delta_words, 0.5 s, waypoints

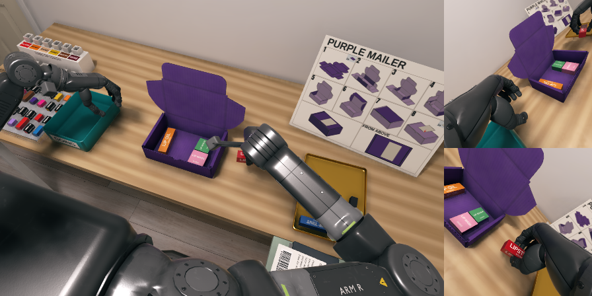R 85 641 412, 1 100 -1, 8 1 100, 19, tips 15 30 124, 21 64 125, 4 64 125, -13 63 122, -27 61 110. L -318 610 557, 26 96 -10, -75 14 -65, 36, tips 15 -21 124, 21 -72 125, 4 -72 125, -12 -73 122, -28 -75 109. Base. Camera 754, 1 83 56, 100 -2 0

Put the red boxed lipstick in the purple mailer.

R left 90 up 5 away 41 ccw 35 close 15t500516495i499491497m500496498r500498499l500500500 L right 0t500500500i500500500m500500500r500500500l500500500
